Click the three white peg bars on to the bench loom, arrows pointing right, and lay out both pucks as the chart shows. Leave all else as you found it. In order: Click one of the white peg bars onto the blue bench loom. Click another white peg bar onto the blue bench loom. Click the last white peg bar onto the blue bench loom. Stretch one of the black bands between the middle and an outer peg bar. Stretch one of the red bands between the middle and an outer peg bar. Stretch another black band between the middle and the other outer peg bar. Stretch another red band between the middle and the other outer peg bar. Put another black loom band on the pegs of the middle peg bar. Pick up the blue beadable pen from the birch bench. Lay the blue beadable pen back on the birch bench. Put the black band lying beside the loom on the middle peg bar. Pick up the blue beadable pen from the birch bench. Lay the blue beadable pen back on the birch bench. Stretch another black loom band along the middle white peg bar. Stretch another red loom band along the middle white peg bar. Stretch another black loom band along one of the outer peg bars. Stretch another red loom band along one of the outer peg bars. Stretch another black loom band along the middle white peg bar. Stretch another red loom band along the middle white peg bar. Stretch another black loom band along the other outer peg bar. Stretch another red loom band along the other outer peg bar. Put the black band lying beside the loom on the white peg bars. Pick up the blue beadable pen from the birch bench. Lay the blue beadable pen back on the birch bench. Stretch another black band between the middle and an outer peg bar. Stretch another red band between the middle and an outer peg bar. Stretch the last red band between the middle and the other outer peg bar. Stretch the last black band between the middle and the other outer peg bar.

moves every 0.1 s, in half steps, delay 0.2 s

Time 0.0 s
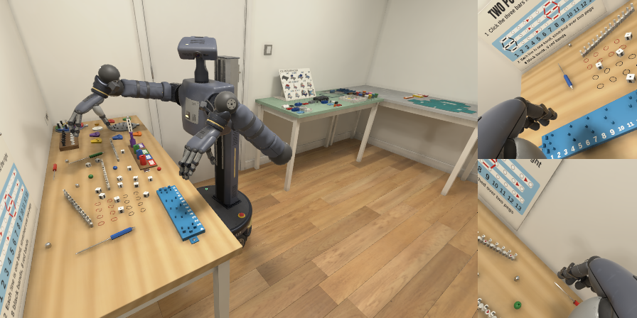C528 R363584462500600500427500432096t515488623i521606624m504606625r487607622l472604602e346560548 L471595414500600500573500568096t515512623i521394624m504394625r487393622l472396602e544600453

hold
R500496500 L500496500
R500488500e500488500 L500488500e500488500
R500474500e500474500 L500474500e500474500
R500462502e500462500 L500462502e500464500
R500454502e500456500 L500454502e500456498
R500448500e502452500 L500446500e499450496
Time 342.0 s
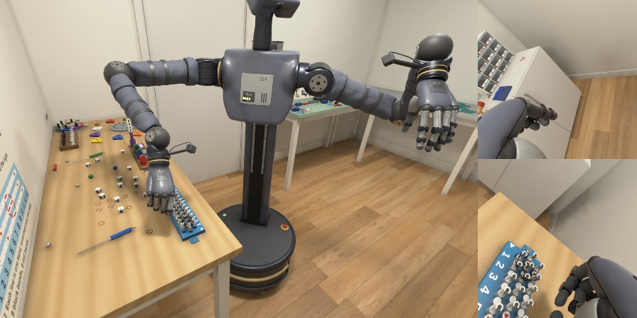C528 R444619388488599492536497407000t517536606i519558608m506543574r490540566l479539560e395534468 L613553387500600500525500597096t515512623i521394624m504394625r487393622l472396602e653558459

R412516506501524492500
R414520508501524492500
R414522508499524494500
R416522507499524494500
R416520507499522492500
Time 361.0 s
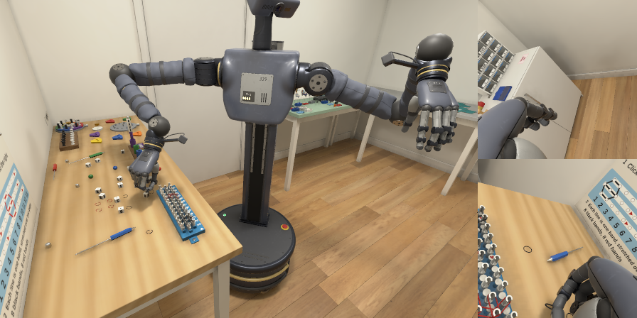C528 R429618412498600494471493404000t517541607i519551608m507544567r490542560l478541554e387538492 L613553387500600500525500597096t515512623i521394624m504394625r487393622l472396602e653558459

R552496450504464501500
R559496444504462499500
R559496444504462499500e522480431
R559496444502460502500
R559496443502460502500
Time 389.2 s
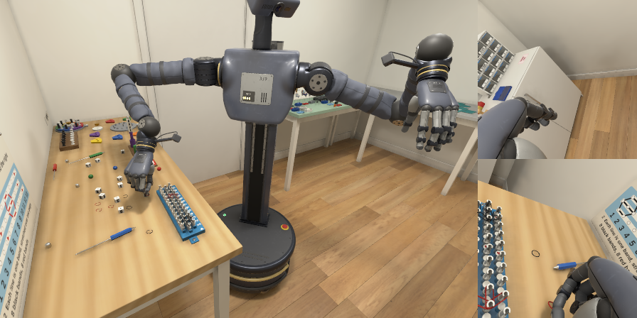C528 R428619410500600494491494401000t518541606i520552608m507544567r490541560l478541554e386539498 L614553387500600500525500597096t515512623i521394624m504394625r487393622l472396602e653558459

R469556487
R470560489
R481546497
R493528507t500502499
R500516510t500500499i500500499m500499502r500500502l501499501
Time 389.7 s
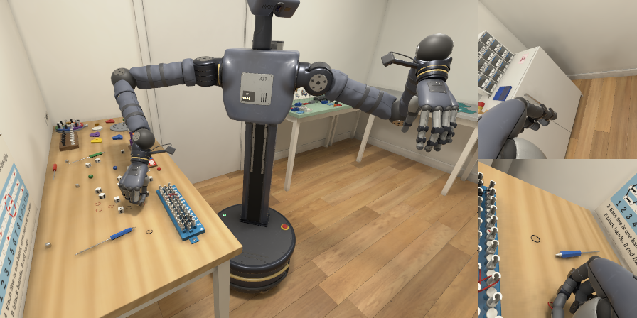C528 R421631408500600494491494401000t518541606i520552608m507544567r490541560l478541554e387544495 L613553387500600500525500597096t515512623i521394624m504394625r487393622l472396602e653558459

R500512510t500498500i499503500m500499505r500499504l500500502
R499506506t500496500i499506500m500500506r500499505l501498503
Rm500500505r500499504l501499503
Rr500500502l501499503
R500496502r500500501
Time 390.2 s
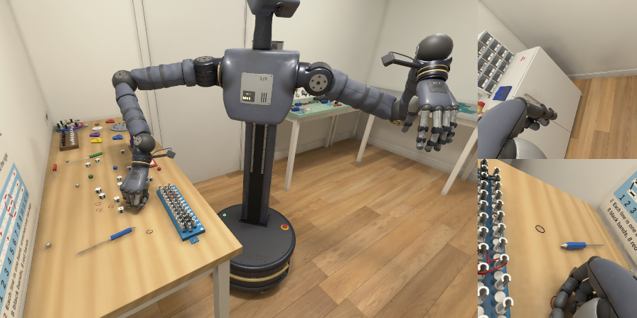C528 R421634410500600494491494401000t518537606i519557608m507544573r490540565l479539558e387545496 L613553387500600500525500597096t515512623i521394624m504394625r487393622l472396602e653558459

R500486502
R501480504
R501480504
R500486502
R500492500
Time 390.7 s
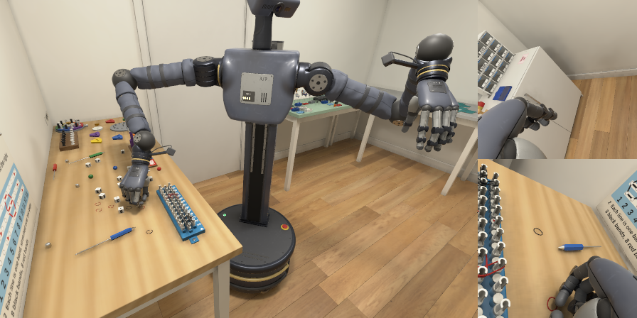C528 R421631411500600494491494401000t518537606i519558608m507543574r490540566l479539559e386543497 L614553387500600500525500597096t515512623i521394624m504394625r487393622l472396602e653558459

hold
hold
hold
R500500502500506500500
R502500502500512500500
R504500501500520500500
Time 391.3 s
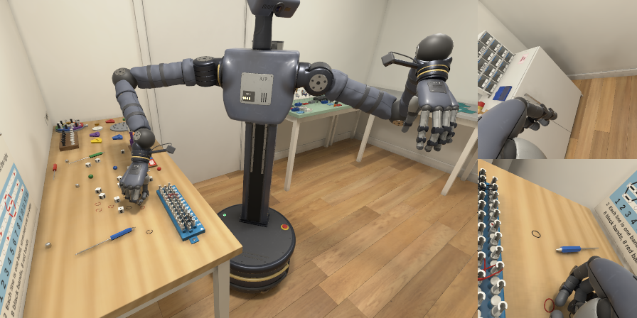C528 R421630411500600494490494401000t518537606i519558608m507543574r490540566l479539559e386543498 L614553387500600500525500597096t515512623i521394624m504394625r487393622l472396602e653558459

R502500502500526500500e501502486
R502500502500522500500
R502498502498516500500
R502500502
hold
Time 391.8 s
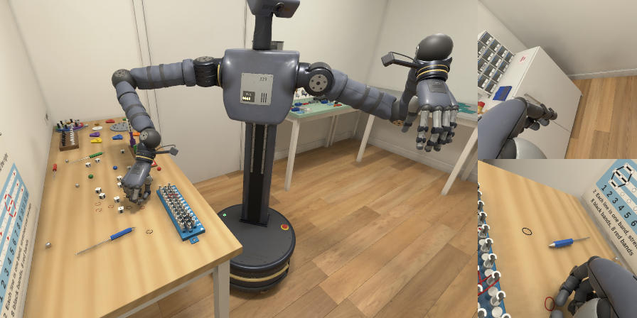C528 R422629411499600493473493404000t518537606i519558608m507543574r490540566l479539559e387544495 L614553387500600500525500597096t515512623i521394624m504394625r487393622l472396602e653558459

hold
hold
R500504498
R500510498502500502500
R500516498
R500518498
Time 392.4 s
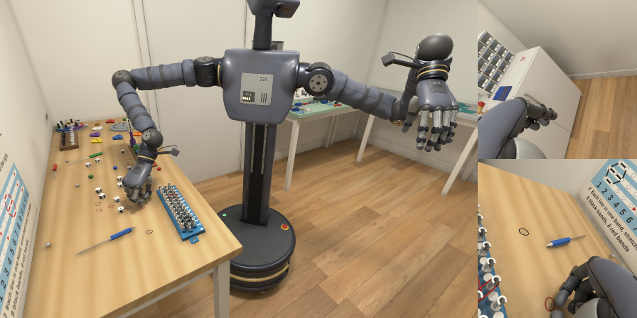C528 R422630411498600493471493405000t518537606i519558608m507543574r490540566l479539559e387545494 L614553387500600500525500597096t515512623i521394624m504394625r487393622l472396602e653558459

R500516500
R500514500
R498510500
R500506500
R500504500
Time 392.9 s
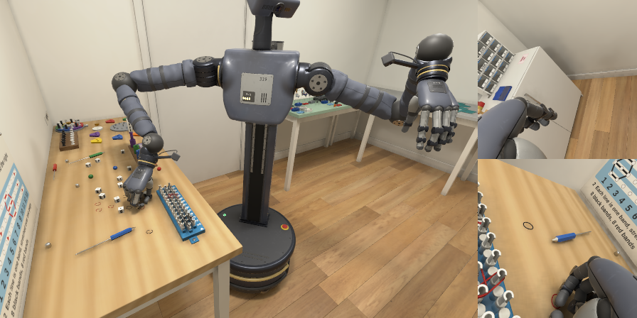C528 R422634411498600494471494405000t518537606i519558608m507543574r490540566l479539559e388547493 L614553387500600500525500597096t515512623i521394624m504394625r487393622l472396602e653558459

Rt500499501
hold
Ri500500501
Rt500499502
hold
R500502502t500502501i500496500
Rt500503500i500495500
Rt500504500i501495500
Ri500497500
Rt500503500i501496499
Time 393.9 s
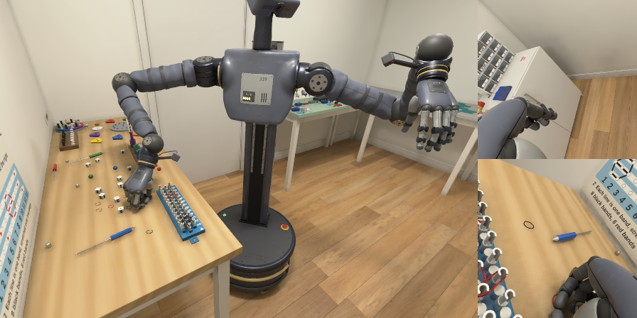C528 R422634411498600494471493405000t518539606i519554608m507543574r490540566l479539559e388547493 L614553387500600500525500597096t515512623i521394624m504394625r487393622l472396602e653558459

Rt500504500i501495499
hold
Rt500504500
Rt500502498i500497498
Rt500504497i500495497m500500497r500500497l500500498
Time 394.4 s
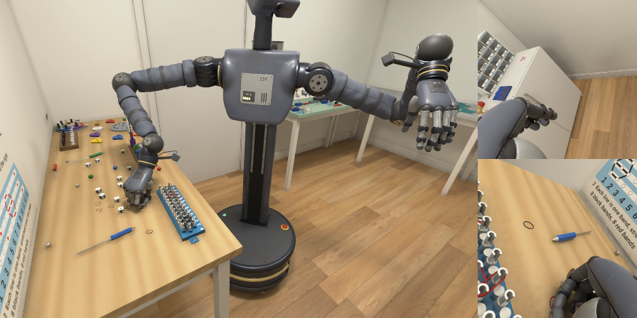C528 R422634411498600494470493405000t518541607i519551608m507543574r490540566l479539559e387547493 L614553387500600500525500597096t515512623i521394624m504394625r487393622l472396602e653558459

hold
Ri501495497m500500497r500500497l501500497
Rm500500497r500500497
Rm500500497l501501498
Rm500500497r500500497l500500498
Rm500500497l500500498
R498500500m500500497r500501498l500501498
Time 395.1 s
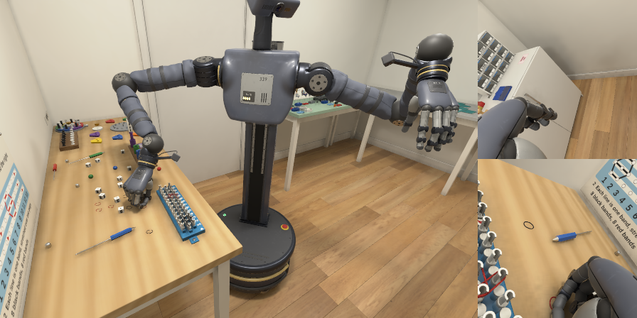C528 R422634411498600494471493405000t517541607i519551608m507544568r490540561l479540555e388547493 L614553387500600500525500597096t515512623i521394624m504394625r487393622l472396602e653558459

R498496500i501496498m500501498
R500488500r500502499
R502480500t501504498
R502470500m500500501
R504460499r500500501l500500501
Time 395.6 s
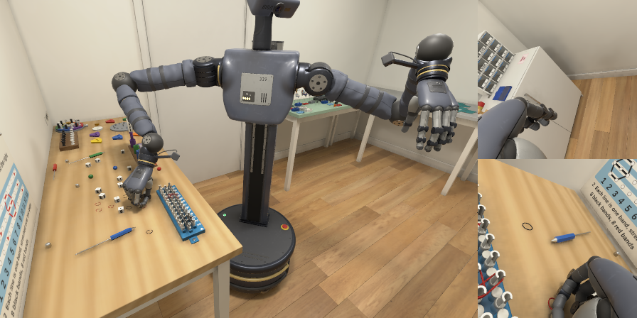C528 R422632411498600494470494405000t518541607i520551608m507544565r490542559l479540553e387546493 L613553387500600500525500597096t515512623i521394624m504394625r487393622l472396602e653558459

R506454501
R510452500
R510458498m500500501
R510466498
R506482499
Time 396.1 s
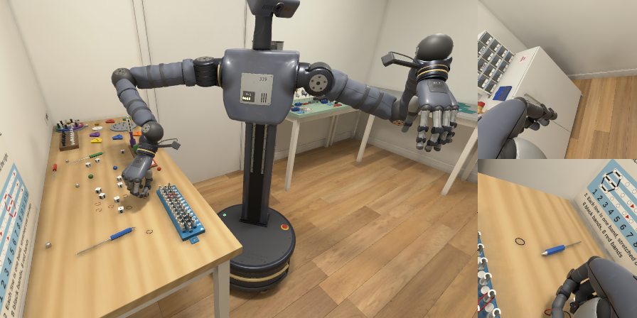C528 R424621411498600494470493405000t518540607i520551608m507544567r490542560l478541554e386542496 L614553387500600500525500597096t515512623i521394624m504394625r487393622l472396602e653558459

hold
hold
hold
R495520495
R486542488e503508483
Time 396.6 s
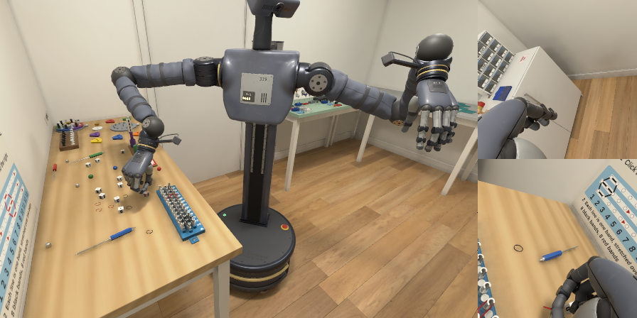C528 R425618410498600494471494405000t518540607i520551608m507544567r490542560l478541554e386542496 L614553387500600500525500597096t515512623i521394624m504394625r487393622l472396602e653558459

R481556487i500497498e504512479
R482558489
R490546500
R499528508t501503498
R504516511t500502498i500499498m499500502r500500502l500500502
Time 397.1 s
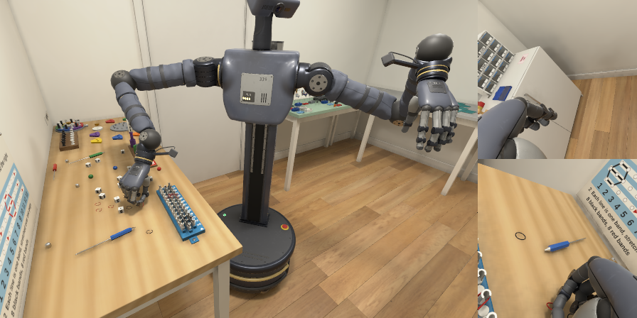C528 R421631408498600494471494405000t517541607i519551608m507544567r490542560l478541554e387545492 L613553387500600500525500597096t515512623i521394624m504394625r487393622l472396602e653558459

R504512509t500498499i500504499r500498503
R501506504t500496500i499506500m500500502r500497504
R500502502i499506500m500500502r500498503l500500502
Rm500500502r500500502
R500496502m500500502r500501502l501499503
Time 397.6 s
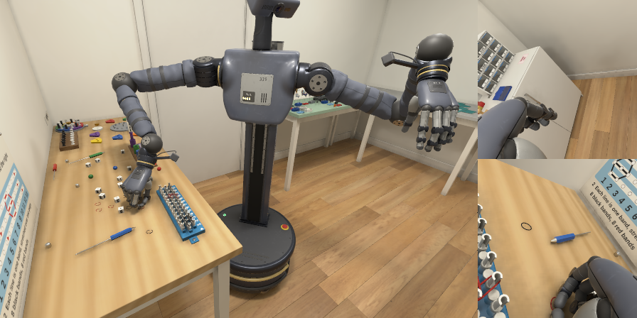C528 R421634410498600494471494405000t517537606i519556608m506544570r490539564l478540556e388547493 L614553387500600500525500597096t515512623i521394624m504394625r487393622l472396602e653558459

R500486502m500500502
R501480504m500500502l500500501
R501480504m500500502l500499501
R500484502
hold
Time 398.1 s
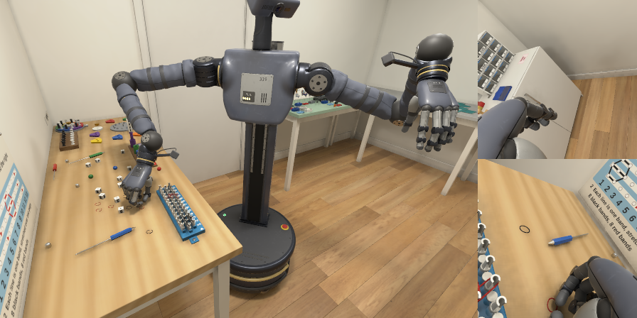C528 R422630411498600494471494405000t517536607i518558608m506544573r490540566l479540559e387545494 L614553387500600500525500597096t515512623i521394624m504394625r487393622l472396602e653558459

Rm500500501
hold
hold
R500500502
hold
R501500504
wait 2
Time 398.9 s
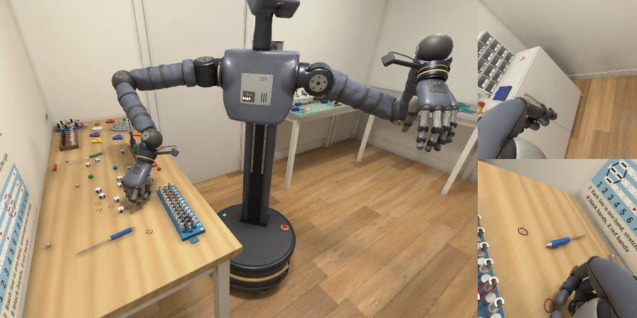C528 R422629411498600494471494405000t517536607i518558608m507544574r490540566l479539560e387545495 L614553387500600500525500597096t515512623i521394624m504394625r487393622l472396602e653558459

hold
R500504500
R500510500
R502516500
R500518498498500498500
R500516498
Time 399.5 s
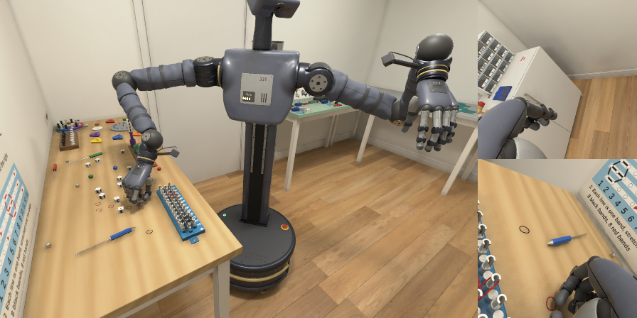C528 R422631411498600494471494405000t517536607i518558608m507544574r490540566l479539560e387546494 L614553387500600500525500597096t515512623i521394624m504394625r487393622l472396602e653558459

R500514500
R500510500
R500506500
hold
hold
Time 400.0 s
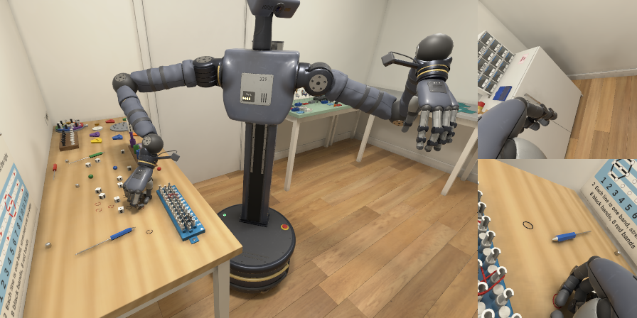C528 R422634411498600493471493405000t517537606i518558608m507544574r490540566l479539560e387547494 L614553387500600500525500597096t515512623i521394624m504394625r487393622l472396602e653558459

hold
R500500500t500502501i500496501
Rt501503500
Ri501495500
Rt500503500i501495499
Rt500503500i501495499
Rt500503500i501495499
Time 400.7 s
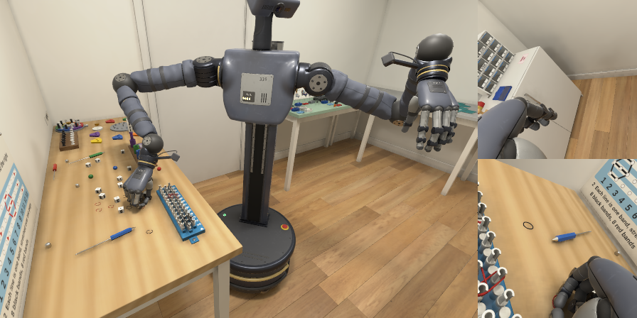C528 R422634411498600493471493405000t518539606i519554608m507544574r490540566l479539560e387547494 L614553387500600500525500597096t515512623i521394624m504394625r487393622l472396602e653558459

Rt500504500
Rt500504500
Rt500500499i500499499
Rt500503498i500496498m500499499l500500499
Rt500504497i500495496m500500497r500500497l501500497
hold
R498502500i501495497m500500497r500500497l501500497
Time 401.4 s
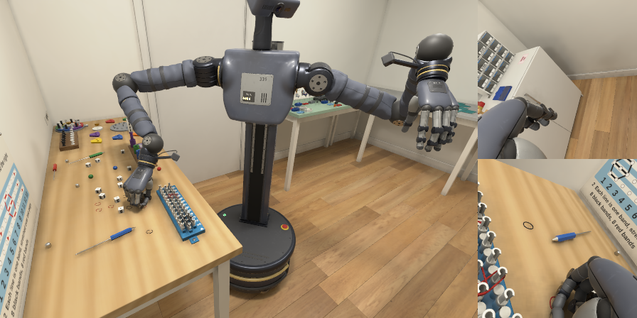C528 R422634411498600493471493405000t518541607i519551608m507544574r490540566l479539559e387547494 L614553387500600500525500597096t515512623i521394624m504394625r487393622l472396602e653558459

Rm500500497r500500497l500500497
Rm500500497
Rm500500497r500500497l500501498
R498498500m500500497r499501498
R498494500i501496498m500500497l500501499
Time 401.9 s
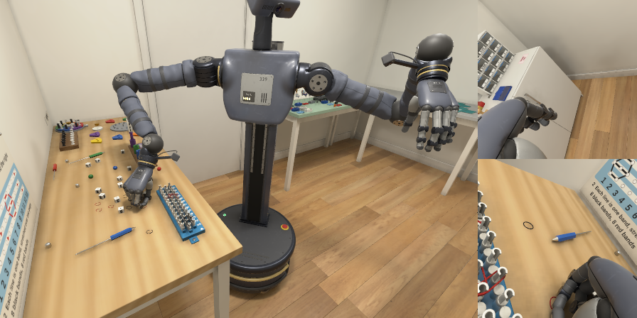C528 R422634411498600493471493405000t517541607i519551608m507544568r491540560l479539554e387547494 L614553387500600500525500597096t515512623i521394624m504394625r487393622l472396602e653558459

R500488500t501504498r499502499l500501499
R502480498m499500500l500501500
R504468497m500500501r500501500e496480503
R506460499
R506454499r500500501
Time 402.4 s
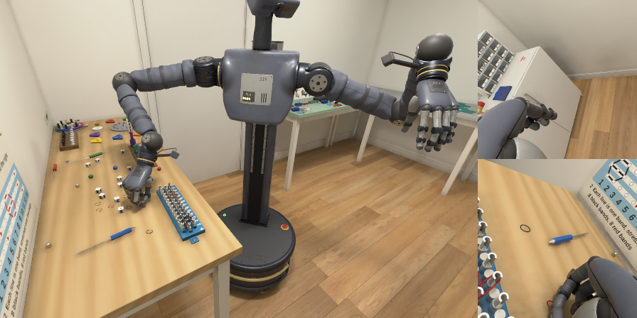C528 R422630411498600493470493405000t518541607i520551608m506544566r490541559l478541553e387545495 L614553387500600500525500597096t515512623i521394624m504394625r487393622l472396602e653558459

R510452500
R510458498t500503498m500500501
R510468498
R506482499
Rl501499501
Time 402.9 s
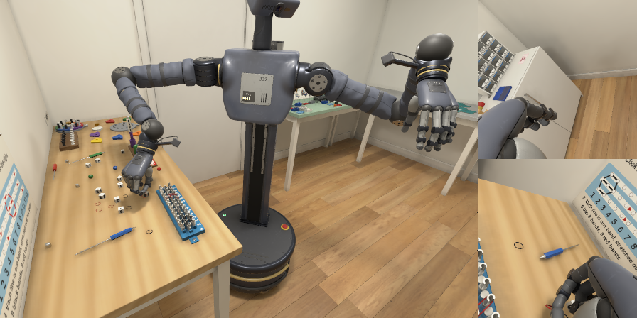C528 R424619410498600493470493405000t518540607i520551608m507544567r490541560l478541554e386541497 L614553387500600500525500597096t515512623i521394624m504394625r487393622l472396602e653558459

hold
R500500500
hold
R506500499502494500500
R514500497502486502500
R523498494502476502500
R533496492504468501500
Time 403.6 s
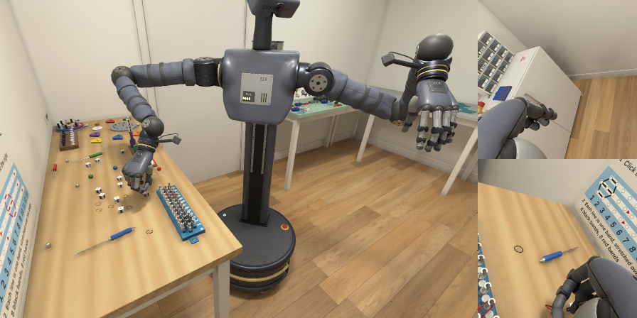C528 R425618410499600494473494404000t518540607i520551608m507544567r490541560l479540554e386541496 L614553387500600500525500597096t515512623i521394624m504394625r487393622l472396602e653558459

R539496491504462499500
R539498491504460499500
R537498491506462501500e502486477
R539496493506462501500e505484471
R539496491504462499500e505482471
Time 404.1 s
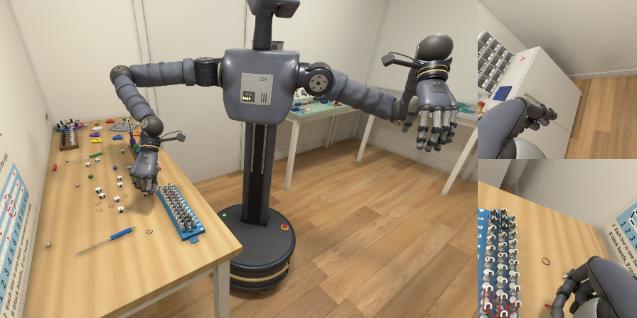C528 R434618408499600497505497400000t518540607i520551608m507544567r490541560l479540555e387539492 L614553387500600500525500597096t515512623i521394624m504394625r487393622l472396602e653558459

R539496491504460499500
R539496491504460501500
R539496491506462501500
R533504494504466501500
R526512495504474499500
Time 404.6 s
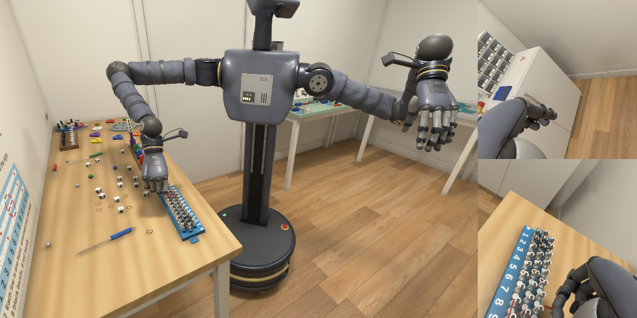C528 R445617406498600501539502408000t518540607i520551608m507544567r490541560l479540555e389534483 L614553387500600500525500597096t515512623i521394624m504394625r487393622l472396602e653558459

R514520499502484500500
R506524501
R499524504
R495518507
R494512509
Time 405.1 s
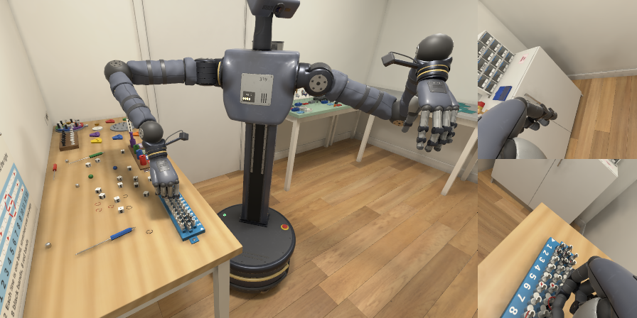C528 R450620406498600503554504416000t518540607i520551608m507544567r490541560l479540555e391535478 L614553387500600500525500597096t515512623i521394624m504394625r487393622l472396602e653558459

R496506511
R496502511498500502500
R498500511497500507500
R500500510492500514500
R501502508488498521500
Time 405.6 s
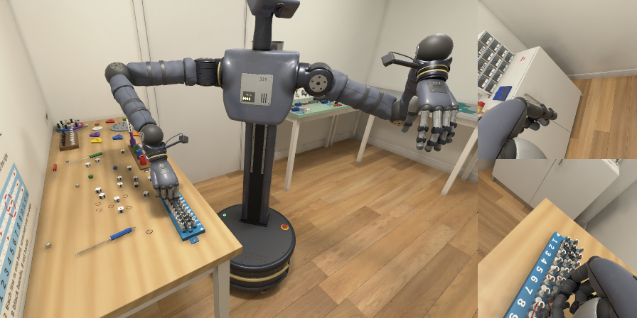C528 R448623408497600502554504416000t518540607i520551608m507544567r490541560l479540555e390536480 L614553387500600500525500597096t515512623i521394624m504394625r487393622l472396602e653558459

R503500506486498523500
R503500506484498525500
R503500506484498525500
R505500505484500525500
R503500506484500523500
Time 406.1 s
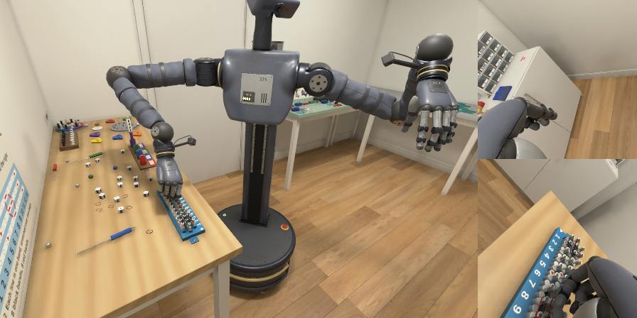C528 R448623410477597491554504416000t518540607i520551608m507544567r490541560l479540555e390541481 L614553387500600500525500597096t515512623i521394624m504394625r487393622l472396602e653558459

R501500508485498519500e503512495
R496500511488498512500e499504504
R493500516492500503500
R491502516496500499500
R490500510496500499500
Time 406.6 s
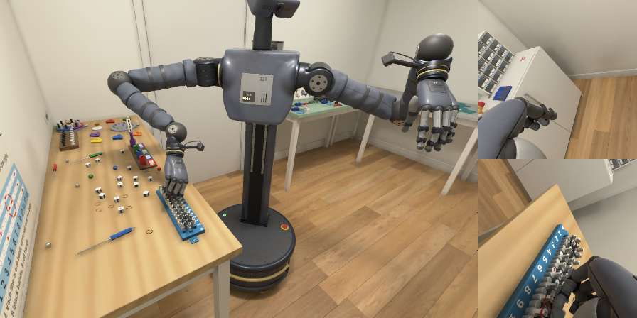C528 R448623411463590478554503416000t518540607i520551608m507544567r490541560l479540555e390544481 L614553387500600500525500597096t515512623i521394624m504394625r487393622l472396602e653558459

R489500504
R492500499
R491500496
R493500495i500497498
R493500497
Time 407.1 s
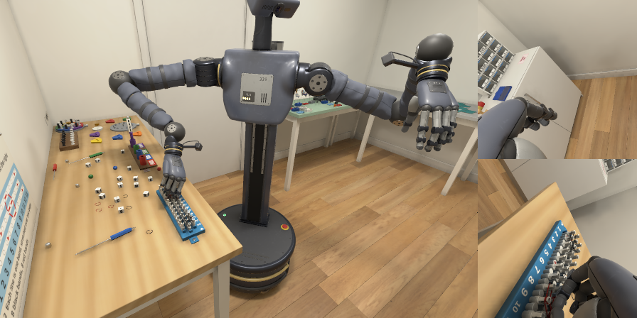C528 R445623413463590476554500416000t518540607i520551608m507544567r490541560l479540555e389544485 L614553387500600500525500597096t515512623i521394624m504394625r487393622l472396602e653558459

hold
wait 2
R500500500m500500501r500500501
R500496500500500498500
R502492498501500496500
R502488498505500493500
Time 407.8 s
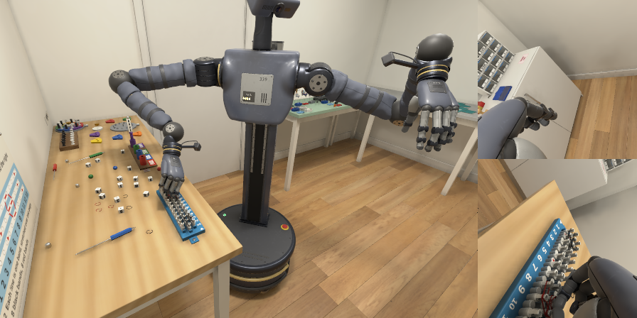C528 R444623412463590477554500416000t517540606i519551608m507544568r490541560l479540555e389543485 L614553387500600500525500597096t515512623i521394624m504394625r487393622l472396602e653558459

R500486498510500486500
R500486498512500479500
R499486496516500475500
R501486494517500472500
R504488487513500473500
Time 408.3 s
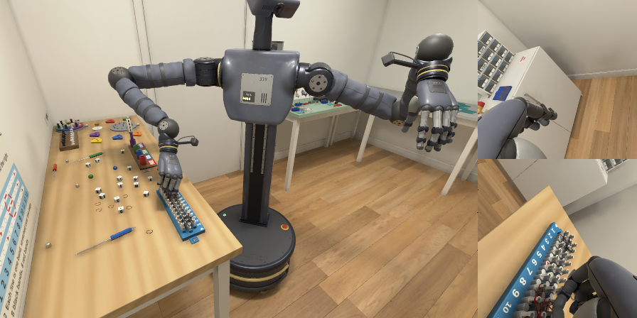C528 R445620412472594482554500416000t517540606i519551608m507544568r490541561l479540555e388540487 L614553387500600500525500597096t515512623i521394624m504394625r487393622l472396602e653558459

R509490484510500476500
R512492479506498479500
R512494477504498479500
R511494482501500484500
R508496486502500489500
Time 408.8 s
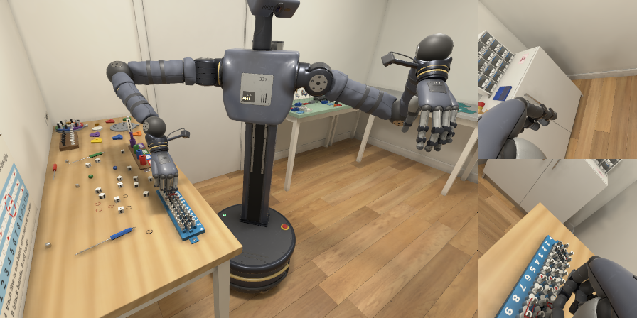C528 R448617408497600493555496416000t517540606i519551608m507544568r490541561l479540555e388535485 L614553387500600500525500597096t515512623i521394624m504394625r487393622l472396602e653558459

R505498493501500494500
hold
hold
hold
hold
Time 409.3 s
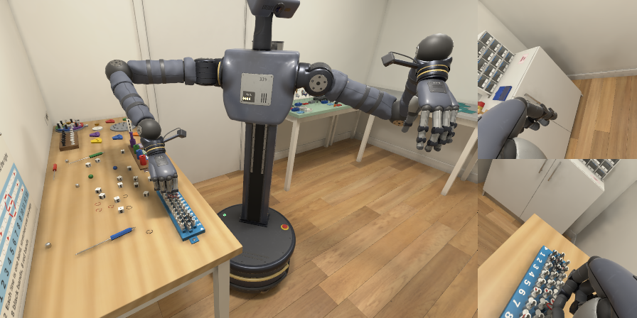C528 R450616406504600494554493416000t517540606i519551608m507544568r490541561l479540555e389534484 L614553387500600500525500597096t515512623i521394624m504394625r487393622l472396602e653558459

R500500498507500503500e505488485 Le500500502
R502502498512500508500e509480472
R503506495516500511500
R502512498516500511500
R500518498512500508500
R498524500
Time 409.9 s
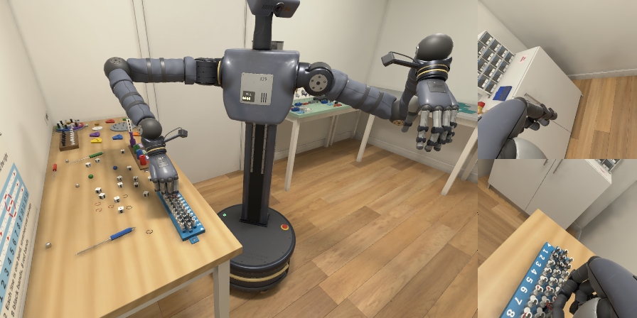C528 R450617406498600503554504416000t517540606i519551608m507544568r490541561l479540555e391531477 L614553387500600500525500597096t515512623i521394624m504394625r487393622l472396602e653558459

R498522502
R499518504
R497510505
R497506505
hold
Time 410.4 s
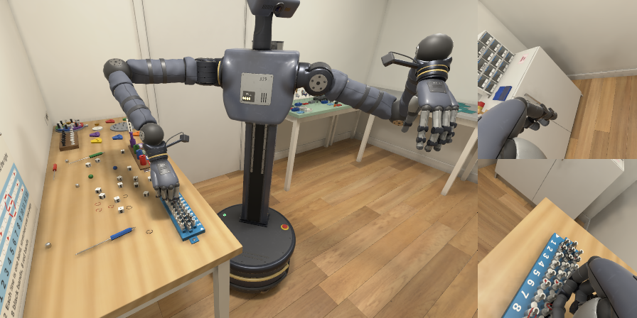C528 R449623406496600507554508416000t517540606i519551608m507544568r490541561l479540555e392533475 L613553387500600500525500597096t515512623i521394624m504394625r487393622l472396602e653558459

hold
hold
R498500502r500500499
R499500504
R497502507
R498502509m500500499
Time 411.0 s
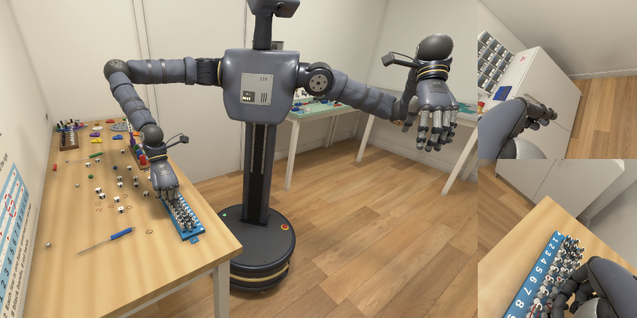C528 R449623407496600507554508416000t517540606i519551608m507544568r490541560l479540555e391533476 L614553387500600500525500597096t515512623i521394624m504394625r487393622l472396602e653558459

R498502509
R497502507
hold
Rm500500501
hold
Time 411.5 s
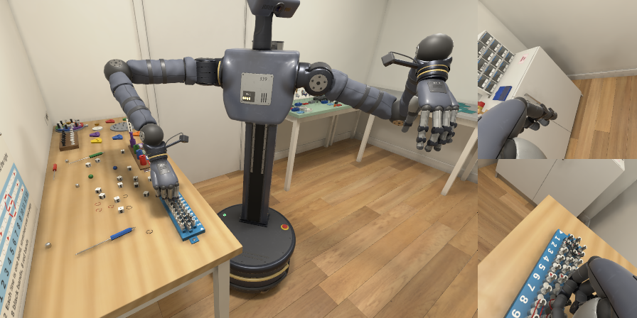C528 R448623409496600507554508416000t517540606i519551608m507544567r490541560l479540555e391533477 L614553387500600500525500597096t515512623i521394624m504394625r487393622l472396602e653558459

hold
R501500504495500505500
R499500506490500510500
R501500508487498517500
R503498506484498521500
R503500506484498523500
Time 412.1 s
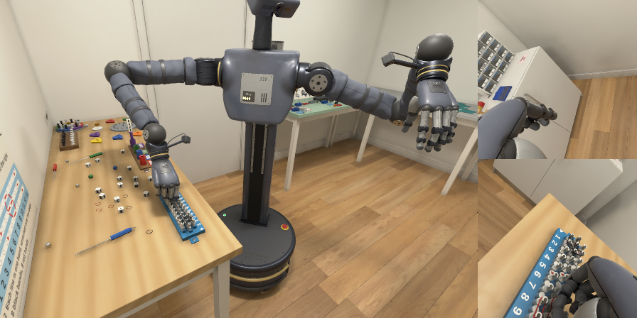C528 R448623409489599500554506416000t517540606i519551608m507544568r490541560l479540555e390535479 L614553387500600500525500597096t515512623i521394624m504394625r487393622l472396602e653558459

R503500506484498523500
R503500506484498523500
R503500506484500521500
R501500506483500519500
R499500508486498515500
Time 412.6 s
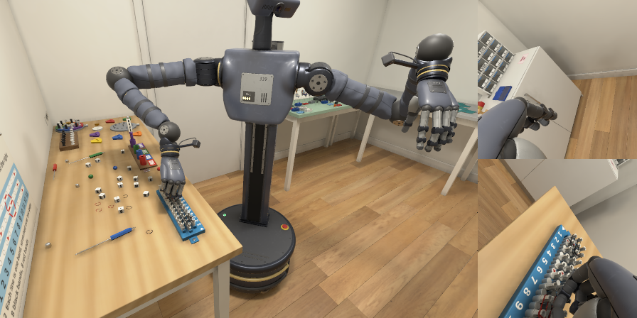C528 R448623410471595487554505416000t517540606i519551608m507544568r490541560l479540555e390540479 L614553387500600500525500597096t515512623i521394624m504394625r487393622l472396602e653558459

R496500513489498508500
R493500516492500501500
R490502514
R489500508498500498500
R490500502
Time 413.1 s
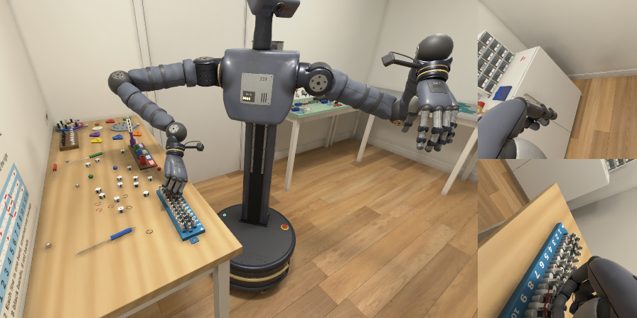C528 R447623413463590477554501416000t517541606i519551608m507544568r490541560l479540555e389544483 L614553387500600500525500597096t515512623i521394624m504394625r487393622l472396602e653558459

R491500498
R491500498
R491500498e502494498
Re501492496
hold
